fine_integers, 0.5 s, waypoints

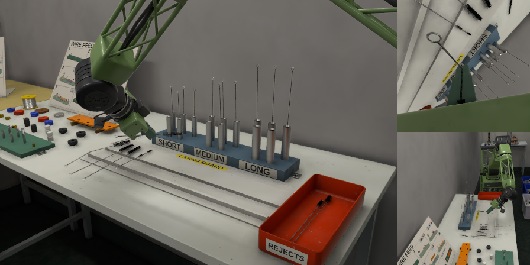R 949 -152 866, -9 -70 -70, 68 -56 47, 0. Base. Camera 401 610 1206, 45 -83 -33, -88 -47 -1
94938,-15184,86646,22484,8446,-4676,30,0,0,0

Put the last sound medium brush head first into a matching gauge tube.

91380,-18963,91876,23466,-1499,-796,0,15,-7,0
